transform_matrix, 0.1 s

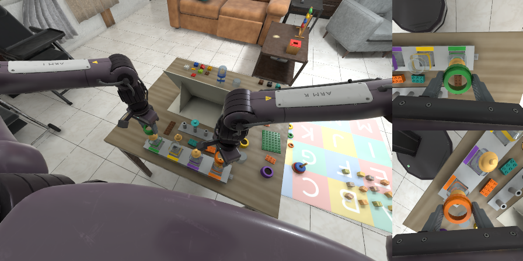R 360 -24 177, 0 -1 -100, 82 57 0, 54. L 414 304 178, 0 0 -100, 26 97 0, 54. Base. Head 14 57. Camera 123 19 715, 52 13 -84, 25 -97 0
right matrix: -0.569 0.823 0.003 0.360 0.823 0.569 -0.006 -0.024 -0.007 -0.001 -1.000 0.177; gripper: 0.054
left matrix: -0.966 0.260 -0.003 0.414 0.260 0.966 -0.002 0.304 0.003 -0.003 -1.000 0.178; gripper: 0.054
base: 0.000 0.000 0.000
head: 0.249 1.001

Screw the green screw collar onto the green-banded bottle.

right matrix: -0.569 0.823 0.003 0.360 0.823 0.569 -0.007 -0.024 -0.008 -0.001 -1.000 0.170; gripper: 0.048
left matrix: -0.966 0.260 -0.003 0.412 0.260 0.966 -0.002 0.304 0.003 -0.003 -1.000 0.168; gripper: 0.048
